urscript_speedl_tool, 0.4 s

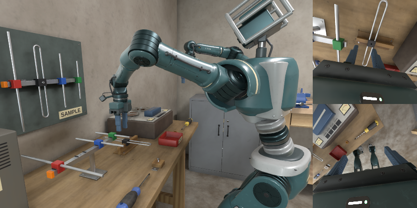R 207 61 1132, 0 100 0, 75 0 67, 110. L -162 247 785, 0 100 -1, 38 1 93, 40. Base. Camera 366, 0 18 98, 100 2 0

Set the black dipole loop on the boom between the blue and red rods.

speedl(in_tool([0.000, 0.000, 0.000, 0.00, 0.00, 0.00]), a=5) # right
rq_move(0) # right
speedl(in_tool([-0.001, 0.056, 0.073, 0.00, 0.00, 0.00]), a=5) # left
rq_move(163) # left
set_base([0.000, 0.000, 0.000])
